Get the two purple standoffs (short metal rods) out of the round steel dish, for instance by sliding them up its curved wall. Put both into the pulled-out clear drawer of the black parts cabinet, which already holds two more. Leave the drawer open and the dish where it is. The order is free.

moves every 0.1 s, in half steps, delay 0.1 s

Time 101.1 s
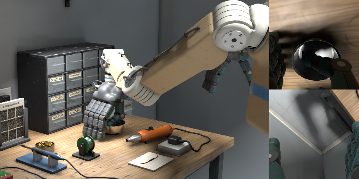C513 R597595692500600500401501484156t500404681i543593684m514593684r486593684l457593684e641556626 L478632658497600497571504570049t500487664i543413684m514413684r486413684l457413684e507573581

L498500492t500501500
L498500492498500504500
L498500492t500502501
L498500492t500503502
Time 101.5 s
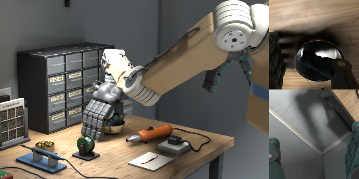C513 R597595692500600500401500484156t500404681i543593684m514593684r486593684l457593684e641556626 L477633657495600495571507570048t500487663i543413684m514413684r486413684l457413684e508573581

L498500492498498501500t500503503
L499500491
Lt500503504
hold
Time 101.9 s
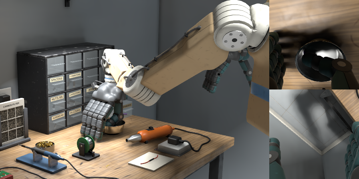C513 R597595692500600500401500484156t500404681i543593684m514593684r486593684l457593684e641556626 L477632657494600494571508570049t500488664i543413684m514413684r486413684l457413684e508573582

L501502495500500500500t500502504
L501502495t500501503
Lt500501502
Lt500501501
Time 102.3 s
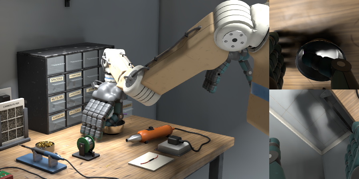C513 R597595692500600500401500484156t500404681i543593684m514593684r486593684l457593684e641556626 L477632657494600494571509570049t500487665i543413684m514413684r486413684l457413684e508573582

L500504493498500501500t500501500
L499502491t500501499
L499502491498500501500t500502499
L499500491499500503500
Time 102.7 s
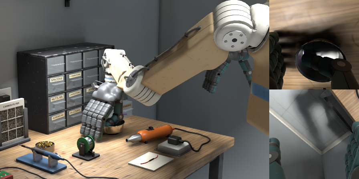C513 R597595692500600500401500484156t500404681i543593684m514593684r486593684l457593684e641556626 L476633656493599492571510570049t500488664i543413684m514413684r486413684l457413684e508573582

hold
hold
Lt500499501
Lt500498501
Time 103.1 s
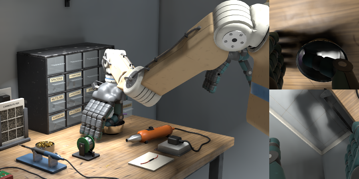C513 R597595692500600500401500484156t500404681i543593684m514593684r486593684l457593684e641556626 L476633656492599492571511570050t500489664i543413684m514413684r486413684l457413684e508574582

Lt500497502
L499498494t500496502
hold
L497500490498500501500t500497500
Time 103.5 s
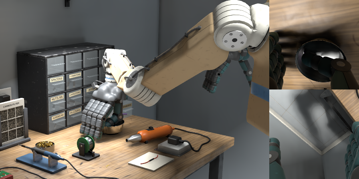C513 R597595692500600500401500484156t500404681i543593684m514593684r486593684l457593684e641556626 L476632656492599493571511570048t500487666i543413684m514413684r486413684l457413684e508574582

L496500489t500498498
L497498490498498501500t500499498
L497498490497498502500
L498494492496500505500t500500498
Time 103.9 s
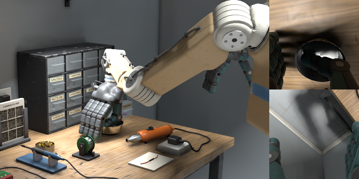C513 R597595692500600500401501484156t500404681i543593684m514593684r486593684l457593684e641556626 L475632655492599491570512570047t500486665i543413684m514413684r486413684l457413684e508574582

L500494493496500505500
L501492495496500505500t500499498
L500490496494500506500
L500490496493500508500
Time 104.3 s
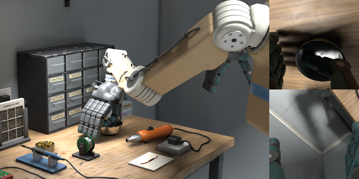C513 R597595692500600500401501484156t500404681i543593684m514593684r486593684l457593684e641556626 L475632654488598487570517569047t500486664i543413684m514413684r486413684l457413684e509574583

L501490495492500509500t500499499
L501492495492500509500
L500490496492500509500t500499498
L500488496492500509500
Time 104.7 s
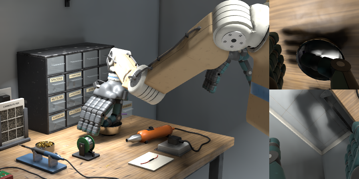C513 R597595692500600500401501484156t500404681i543593684m514593684r486593684l457593684e641556626 L474631654482597482569526568047t500486663i543413684m514413684r486413684l457413684e511573586

L501486495494500506500
L501486495497500502500
L500486496
L499488494
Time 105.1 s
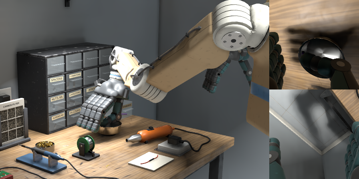C513 R597595692500600500401501484156t500404681i543593684m514593684r486593684l457593684e641556626 L473629653478595478568531567046t500485662i543413684m514413684r486413684l457413684e513573588

L500488493
L500488493
L499490494
L499490494
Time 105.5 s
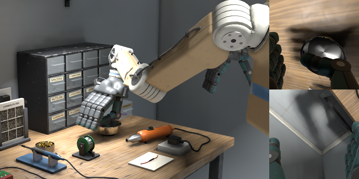C513 R597595692500600500401500484156t500404681i543593684m514593684r486593684l457593684e641556626 L473627653478595478568531567046t500485662i543413684m514413684r486413684l457413684e512572587

L500490496
L500492496
L501492495
L501492495
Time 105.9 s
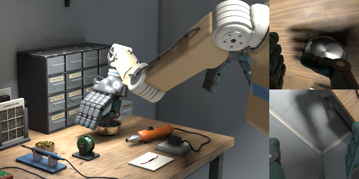C513 R597595692500600500401500484156t500404681i543593684m514593684r486593684l457593684e641556626 L472627652478595478568531567046t500485661i543413684m514413684r486413684l457413684e512572587

L500494496
L499496494
hold
L501494495
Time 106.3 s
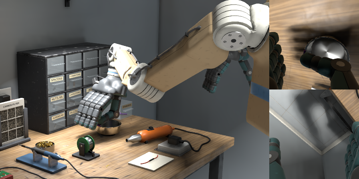C513 R597595692500600500401500484156t500404681i543593684m514593684r486593684l457593684e641556626 L472626652478595478568531567046t500485661i543413684m514413684r486413684l457413684e511572587

L501494495
hold
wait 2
L502494496
L503492498
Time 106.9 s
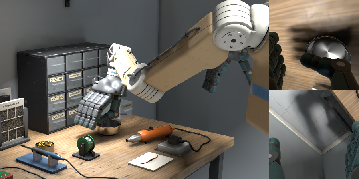C513 R597595692500600500401500484156t500404681i543593684m514593684r486593684l457593684e641556626 L471626651478595478568531567046t500485661i543413684m514413684r486413684l457413684e511572586

L503490498
L504488500
L507490500
L508494502
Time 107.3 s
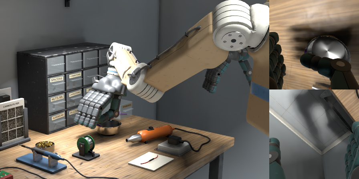C513 R597595692500600500401501484156t500404681i543593684m514593684r486593684l457593684e641556626 L472625652478595478568531567046t500485661i543413684m514413684r486413684l457413684e511572587

L508500502
L507502500
L504502500
L503502498501500502500
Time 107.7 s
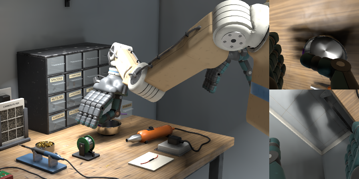C513 R597595692500600500401501484156t500404681i543593684m514593684r486593684l457593684e641556626 L473626652479595478568531567046t500485661i543413684m514413684r486413684l457413684e512572587

hold
hold
hold
Li500506501m500506501r500506501l500506501
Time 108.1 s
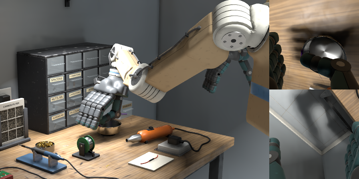C513 R597595692500600500401500484156t500404681i543593684m514593684r486593684l457593684e641556626 L473626653478595478568531567046t500485661i543413684m514413684r486413684l457413684e512572587

Li500516504m500516504r500516504l500516504
Li500516504m500516504r500516504l500516504
Li500514503m500514503r500514503l500514503
Li500509501m500509501r500509501l500509501
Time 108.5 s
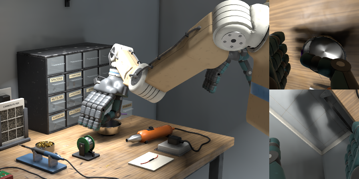C513 R597595692500600500401500484156t500404681i543593684m514593684r486593684l457593684e641556626 L473626653478595478568531567032t500485661i543427687m514427687r486427687l457427687e512572587

Li500506500m500506500r500506500l500506500
Li500505500m500505500r500505500l500505500
Li500505499m500505499r500505499l500505499
Li500505499m500505499r500505499l500505499
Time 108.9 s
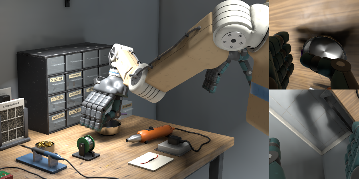C513 R597595692500600500401500484156t500404681i543593684m514593684r486593684l457593684e641556626 L473626652478595478568531567023t500485661i543436687m514436687r486436687l457436687e512572587

Li500505499m500505499r500505499l500505499
Li500506499m500506499r500506499l500506499
Li500506499m500506499r500506499l500506499
L502496496i500503500m500503500r500503500l500503500
